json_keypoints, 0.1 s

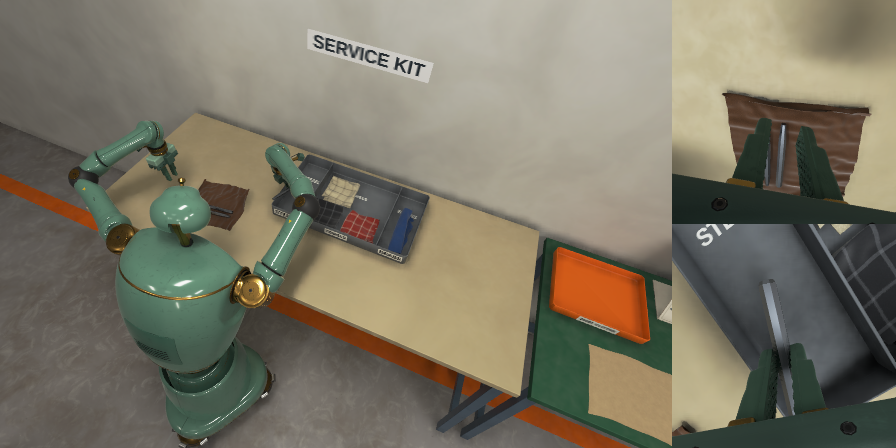R 663 -108 104, 21 -11 -97, -40 -92 2, 13. L 481 328 152, -1 -13 -99, 100 -6 0, 23. Base. Camera -350 -621 1287, 60 17 -78, 36 -93 7
{"right": {"points": [637.4, -94.9, 220.1, 669.5, -92.6, 103.3, 656.4, -123.1, 103.9]}, "left": {"points": [481.8, 343.6, 271.2, 502.9, 326.6, 152.3, 459.5, 329.3, 152.2]}, "base": [0.0, 0.0, 0.000]}

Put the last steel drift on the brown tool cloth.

{"right": {"points": [625.1, -81.1, 221.4, 655.6, -77.7, 104.7, 648.7, -103.1, 105.1]}, "left": {"points": [481.9, 343.7, 271.1, 503.0, 326.7, 152.2, 459.6, 329.4, 152.1]}, "base": [0.0, 0.0, 0.001]}
